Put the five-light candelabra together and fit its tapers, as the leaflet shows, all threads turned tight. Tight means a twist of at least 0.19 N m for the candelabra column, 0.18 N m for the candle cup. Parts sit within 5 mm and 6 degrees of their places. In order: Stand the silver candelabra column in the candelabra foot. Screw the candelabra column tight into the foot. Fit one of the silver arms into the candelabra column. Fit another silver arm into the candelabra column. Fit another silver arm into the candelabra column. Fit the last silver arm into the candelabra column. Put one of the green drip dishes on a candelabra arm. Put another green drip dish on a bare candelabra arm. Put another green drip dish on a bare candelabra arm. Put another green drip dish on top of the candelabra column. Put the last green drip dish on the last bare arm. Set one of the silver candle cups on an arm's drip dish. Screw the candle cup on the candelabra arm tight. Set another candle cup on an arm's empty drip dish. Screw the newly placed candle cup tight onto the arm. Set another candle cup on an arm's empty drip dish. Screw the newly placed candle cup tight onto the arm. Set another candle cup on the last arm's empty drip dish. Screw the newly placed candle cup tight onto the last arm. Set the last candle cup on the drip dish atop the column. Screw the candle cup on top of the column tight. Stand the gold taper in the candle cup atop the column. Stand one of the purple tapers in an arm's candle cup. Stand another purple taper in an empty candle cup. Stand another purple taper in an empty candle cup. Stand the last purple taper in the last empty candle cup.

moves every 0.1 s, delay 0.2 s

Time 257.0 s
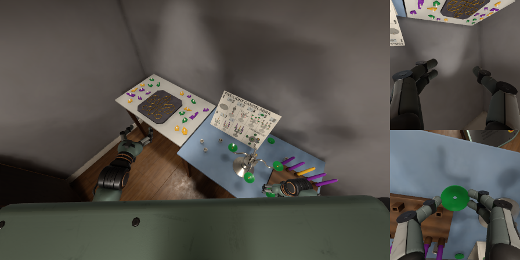C557 R609708275498600501407498538048t500466645i512531646m488531646e612605210 L437629331506525597402483510068t500543646i512459647m488458647e424620196

R483444532499492500500
R486447539499499500500
R489452544500506500500
R490458548500513500500
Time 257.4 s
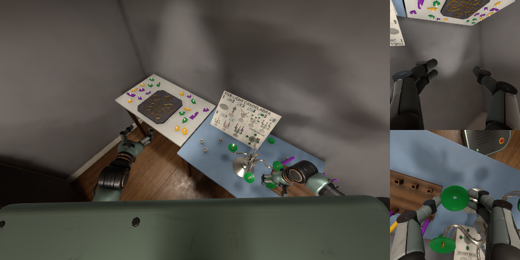C557 R600681288498600501403498526048t500466645i512531646m488531646e627590220 L437629331506525597402483510068t500543646i512459647m488458647e424620196

R491462552500520500500
R490470553500526500500
R489479551500530500500
R488487542500529500500
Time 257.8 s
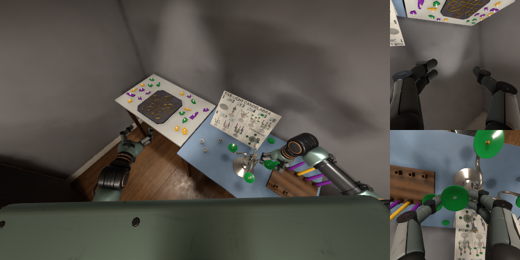C557 R597667306499600501411498546048t500466645i512531646m488531646e624598229 L437629331506525597402483510068t500543646i512459647m488458647e424620196

R491495528500523500500
R494498517501516500500
R497499509501509500500
R499499503501505500500
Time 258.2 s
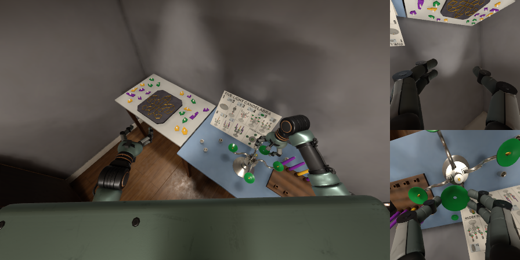C557 R593663322498600501436498577048t500466645i512531646m488531646e607616244 L437629331506526597402483510068t500543646i512459647m488458647e424620195

R500499501
hold
R499499500
hold
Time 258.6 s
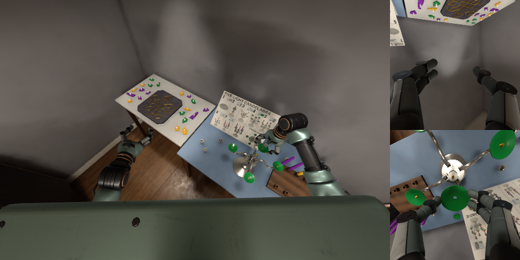C557 R592663324498600502439498579048t500466645i512531646m488531646e606617246 L437629331506525597402483510068t500543646i512459647m488458647e424620196

hold
R499499499500501500500
hold
hold
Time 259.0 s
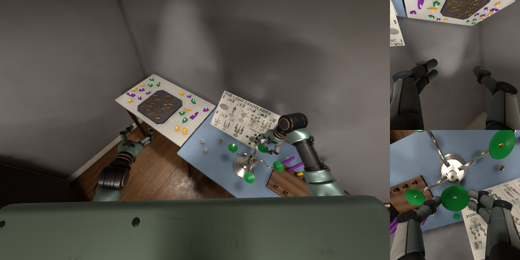C557 R592663324498600502440498580048t500466645i512531646m488531646e605617246 L437629331506525597402483510068t500543646i512459647m488458647e424620195

R500499499
R499499498
R494500493500500499500
R488502488
R484505485500500499500
R484506485501500499500
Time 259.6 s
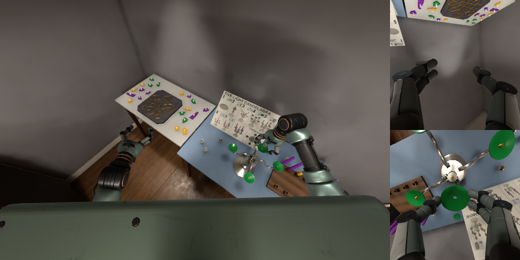C557 R591663323499600502440498580048t500466645i512531646m488531646e605617245 L437629331506525597402483510068t500543646i512459647m488458647e424620195

R490507490
R495507495
R499505498
R500503499
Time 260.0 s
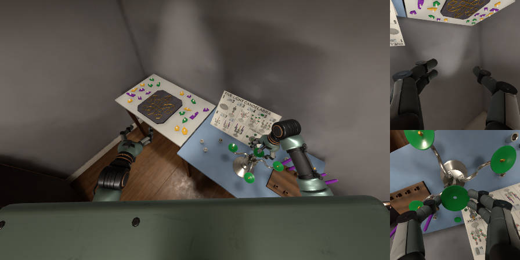C557 R586665318500600503440498580048t500466645i512531646m488531646e601621240 L437629331506525597402483510068t500543646i512459647m488458647e424620196

hold
hold
R499499499
hold
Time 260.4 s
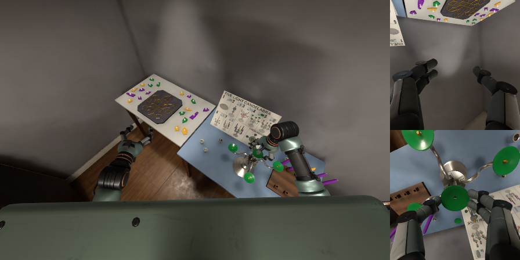C557 R586667318500600502440498580048t500466645i512531646m488531646e600621239 L437629331506525597402483510068t500543646i512459647m488458647e424620195

hold
R499500499
R499501500
R499502499499500500500
R499502499
R500502499
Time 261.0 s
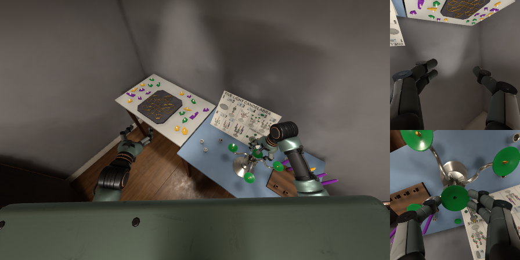C557 R585668318500600502440498580048t500466645i512531646m488531646e599622239 L437629331506525597402483510068t500543646i512459647m488458647e424620195

R500503499
R500504499
R499505499
R499504499
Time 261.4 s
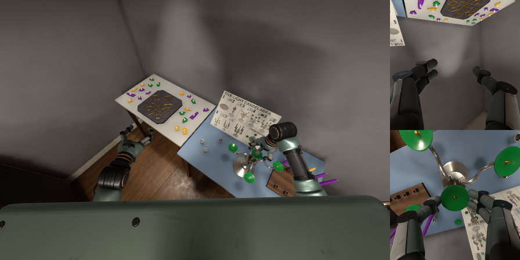C557 R585669318500600501440499580048t500466645i512531646m488531646e598622240 L437629331506525597402483510068t500543646i512459647m488458647e424620195

R500503499
R500502499
hold
hold
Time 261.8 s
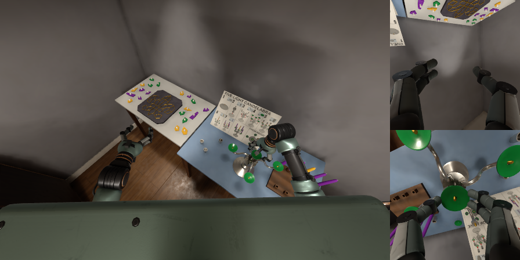C557 R585671318500600501440499580048t500466645i512531646m488531646e597623239 L437629331506525597402483510068t500543646i512459647m488458647e424620195

Rt500510498i500492499m500492499
Rt500503500i500497500m500497500
Rt500499500i500501500m500501500
Rt500498500i500502500m500502500
Rt500497500i500503500m500503500
Rt500496500i500504500m500504500
Rt500493500i500508500m500508500
Rt500495500
hold
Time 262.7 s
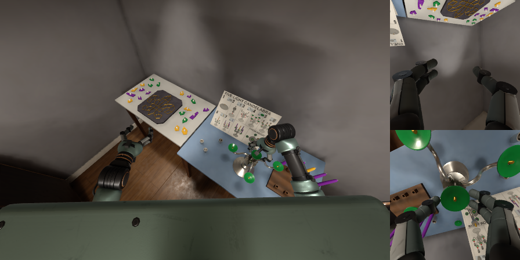C557 R585672318500600501440499580055t500462645i512534646m488534647e597623239 L437629331506525597402483510068t500543646i512459647m488458647e424620195

hold
hold
Ri500501500
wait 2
R500493499
R499487499
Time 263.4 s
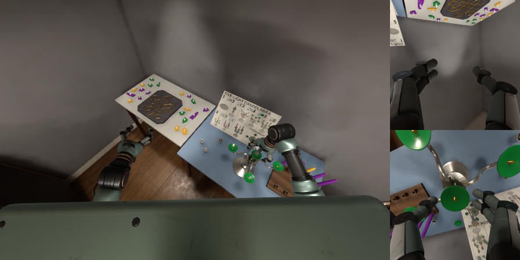C557 R585672318500600501440499580066t500457645i512541646m488541647e597623239 L437629331506525597402483510068t500543646i512459647m488458647e424620195

R499482499500499500500
R500481499500498499500
R500481499500497499500
R500484499500497500500
